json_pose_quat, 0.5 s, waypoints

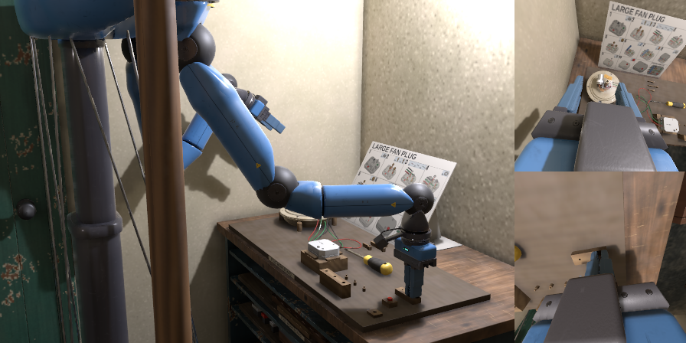R 534 -437 47, 0 0 -100, 0 -100 0, 6. L 513 250 348, 77 0 -64, 0 -100 0, 62. Base. Camera -318 -1448 638, 40 89 -23, 91 -41 -2
{"right": {"position": [0.534, -0.437, 0.047], "rotation": [0.001, 1.000, -0.002, 0.002], "gripper": 0.006}, "left": {"position": [0.513, 0.250, 0.348], "rotation": [0.002, -0.906, 0.000, -0.423], "gripper": 0.062}, "base": [0.000, 0.000, 0.000]}

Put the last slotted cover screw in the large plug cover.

{"right": {"position": [0.533, -0.393, 0.077], "rotation": [0.001, 0.975, 0.222, 0.001], "gripper": 0.000}, "left": {"position": [0.513, 0.250, 0.349]}}
